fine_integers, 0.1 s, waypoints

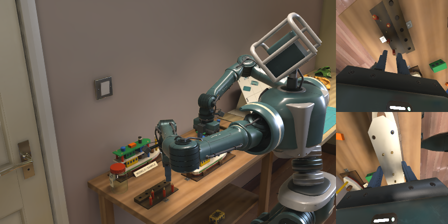R 356 87 116, 1 0 -100, -100 0 -1, 51. L 339 355 88, 1 -1 -100, 75 -66 1, 26. Base. Camera -479 1213 817, 64 -68 -36, -73 -68 -2
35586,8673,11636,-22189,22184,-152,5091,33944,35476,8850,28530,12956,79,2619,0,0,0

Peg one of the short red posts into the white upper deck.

35585,8670,10936,-22180,22166,-129,4093,34015,37843,7163,28184,13878,114,2619,-9,4,0
